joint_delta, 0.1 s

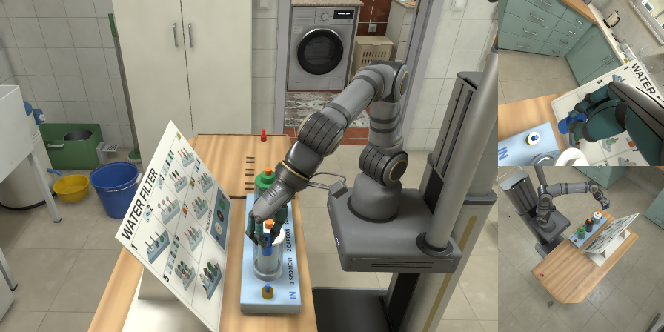R joints -32 10 23 87 -24 51 34, 386 372 189, 0 0 -100, 88 48 0, 4, tips 13 32 104, 20 48 105, 6 48 105. Torso joints 457. Base. Camera 408 883 684, 2 -84 -55, -100 -2 0

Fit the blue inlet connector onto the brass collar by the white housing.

R486515488594451402568496t501513495i498492497m500493497 B500500500
